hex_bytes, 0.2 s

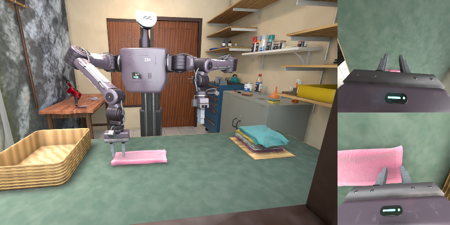R -243 421 756, 0 100 1, -99 0 -14, 36. L 168 282 853, 2 99 -16, 14 -17 -98, 30. Base. Camera 453, 0 27 96, 100 0 0

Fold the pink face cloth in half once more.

8007F686880D80C801AB5800800800800800800B9E800800800
